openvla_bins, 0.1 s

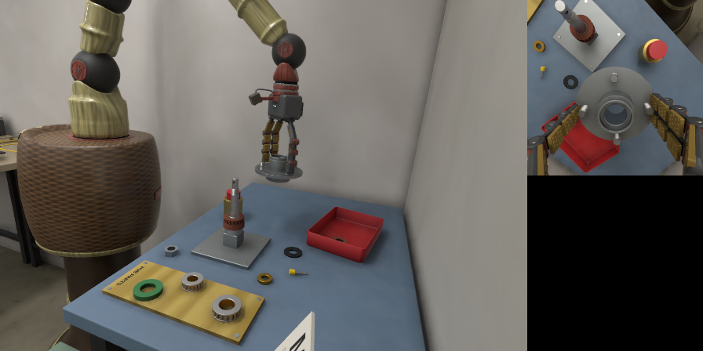R 42 -31 789, -7 96 28, -40 -28 87, 107. Base. Camera 378, 6 -96 -28

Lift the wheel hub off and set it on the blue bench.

131 144 138 128 128 128 190 128 128 128
